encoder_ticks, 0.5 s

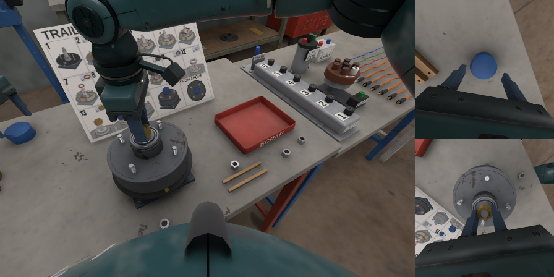R joints 114 -10 -105 77 118 -77 167, 394 134 159, 0 1 -100, -100 -6 -1, 29. L joints 95 58 -110 49 -77 80 65, 520 552 56, 1 -1 -100, 97 -25 1, 80. Torso joints 365. Base. Camera 108 0 451, 66 0 -75, 0 -100 0
3348,1935,851,2924,3393,1167,3953,29,3130,2705,800,2603,1173,2959,2783,80,365,0,0,2048

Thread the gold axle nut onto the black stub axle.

3318,1941,882,2918,3359,1139,3741,44,3130,2706,800,2604,1173,2959,2784,80,365,0,0,2048
